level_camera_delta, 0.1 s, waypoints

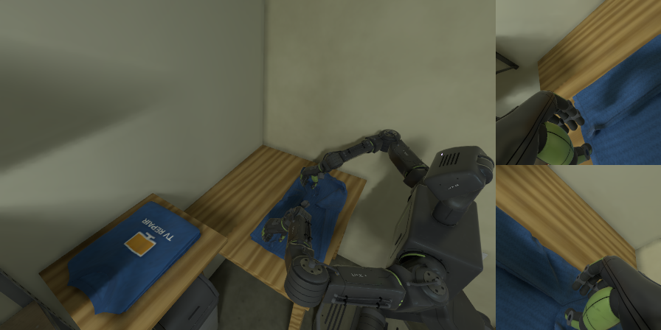R 301 856 938, 6 100 2, -81 3 59, 28, tips 15 25 124, 21 69 125, 4 69 125, -12 68 122, -28 71 109. L 99 868 626, 4 100 -4, 83 -5 -56, 28, tips 15 -25 124, 21 -69 125, 4 -68 125, -13 -69 122, -28 -70 109. Base. Camera 1745, -1 60 80, 100 2 0

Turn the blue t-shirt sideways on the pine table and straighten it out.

R468499466499496506499t500499500i500500499m500500499r500501500l500500500 L508494487500500501501t500501500i500500499m500501500r500502500l500500500 B500500500
